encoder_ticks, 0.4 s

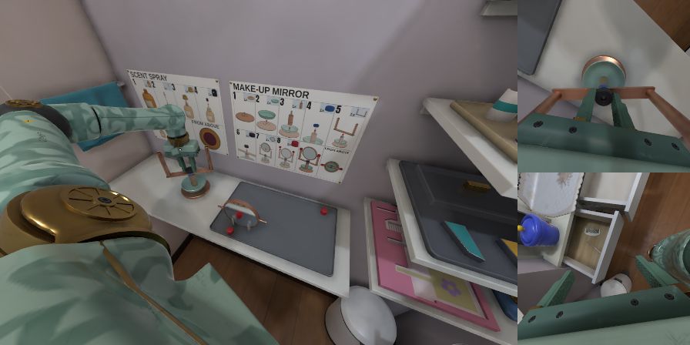R joints 109 22 -147 134 103 -88 86, 262 -271 953, -4 -54 -84, -75 57 -33, 110. L joints 44 97 -59 89 121 -85 -122, 316 619 1017, 0 0 -100, -66 75 0, 29. Torso joints 411. Base. Head 42 41. Camera 106 56 1456, 56 51 -65, 67 -74 0
3286,2293,380,3572,3223,1045,3030,110,2550,3155,1379,3059,3427,1079,663,29,411,0,0,2048,2525,2513

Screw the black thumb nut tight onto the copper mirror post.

3286,2292,380,3571,3224,1045,3030,110,2563,3152,1366,3058,3423,1081,232,23,411,0,0,2048,2525,2511
